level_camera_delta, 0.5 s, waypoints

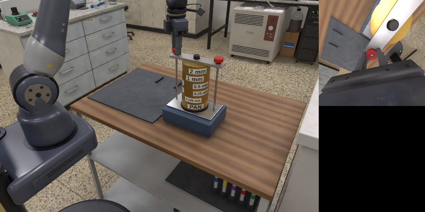R 50 331 884, -1 100 0, 27 0 -96, 30. Base. Camera 628, -2 55 84, 100 4 0

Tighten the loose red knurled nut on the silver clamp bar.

R500501500499599500495 B500500500
